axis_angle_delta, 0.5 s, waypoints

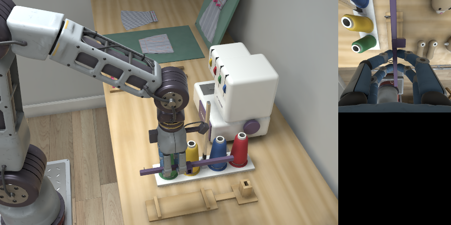R 702 -66 177, 1 0 -100, -1 -100 0, 3, tips 18 -8 145, 18 10 146, -18 10 145, -18 -8 145. Camera 560 -707 944, 16 73 -66, 98 -21 -1

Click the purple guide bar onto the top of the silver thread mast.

position: 0.7 0.8 6.1; rotation: 0.86 0.48 -0.17 7.1; gripper: 0.0; thumb: 0.0 3.6 -2.8; index: 0.0 -5.0 -4.5; middle: 0.0 -4.8 -4.2; ring: 0.0 4.8 -4.4
